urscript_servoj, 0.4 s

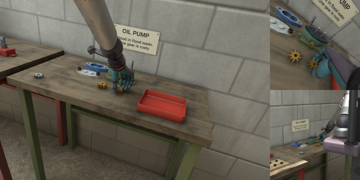R joints 75 57 31 97 12 3 -58, 457 -379 22, 0 0 -100, 96 -28 0, 32, tips 15 22 124, 21 70 126, 4 69 126, -12 63 122, -27 65 109. Torso joints 698. Base. Camera -213 -498 389, 88 6 -47, 14 -98 14
servoj([1.3035, 0.9967, 0.5353, 1.6865, 0.2092, 0.0538, -1.0192])
rq_move(169)
set_thumb([0.015, 0.022, 0.124])
set_index([0.021, 0.070, 0.126])
set_middle([0.004, 0.069, 0.126])
set_ring([-0.012, 0.063, 0.122])
set_little([-0.027, 0.065, 0.109])
set_torso([0.698])
set_base([0.000, 0.000, 0.0000])

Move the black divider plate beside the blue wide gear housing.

servoj([1.2836, 0.7899, 0.5133, 1.7127, 0.2505, 0.2004, -0.9451])
rq_move(66)
set_thumb([0.015, 0.004, 0.124])
set_index([0.021, 0.090, 0.125])
set_middle([0.004, 0.089, 0.126])
set_ring([-0.013, 0.090, 0.122])
set_little([-0.026, 0.088, 0.109])
set_base([0.000, 0.000, 0.0001])
